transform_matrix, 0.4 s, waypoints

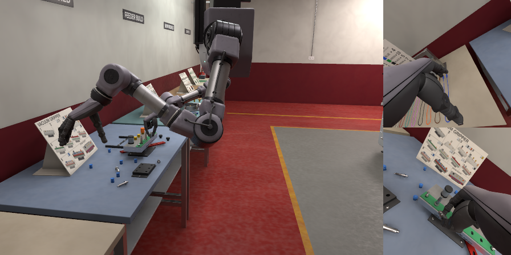R 324 -436 132, -2 9 -100, 99 -12 -3, 1, tips 14 34 125, 21 55 126, 5 45 63, -12 42 56, -28 39 51. L 498 375 335, 0 0 -100, -100 0 0, 96, tips 15 12 123, 26 -105 124, 5 -106 125, -16 -106 122, -40 -102 103. Base. Camera 260 1352 615, -9 -97 -24, -100 9 1
right matrix: 0.117 0.993 -0.018 0.324 0.989 -0.115 0.090 -0.436 0.087 -0.029 -0.996 0.132; gripper: 0.001; thumb: 0.014 0.034 0.125; index: 0.021 0.055 0.126; middle: 0.005 0.045 0.063; ring: -0.012 0.042 0.056; little: -0.028 0.039 0.051
left matrix: 0.000 -1.000 -0.001 0.498 -1.000 0.000 -0.001 0.375 0.001 0.001 -1.000 0.335; gripper: 0.096; thumb: 0.015 0.012 0.123; index: 0.026 -0.105 0.124; middle: 0.005 -0.106 0.125; ring: -0.016 -0.106 0.122; little: -0.040 -0.102 0.103
base: 0.000 0.000 0.000

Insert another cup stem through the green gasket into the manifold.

right matrix: 0.268 0.963 0.013 0.334 0.881 -0.251 0.401 -0.485 0.389 -0.096 -0.916 0.132; gripper: 0.000; thumb: 0.016 0.044 0.121; index: 0.020 0.046 0.122; ring: -0.012 0.043 0.056; little: -0.027 0.039 0.051
left matrix: 0.000 -1.000 0.000 0.498 -1.000 0.000 0.000 0.375 0.000 0.000 -1.000 0.336
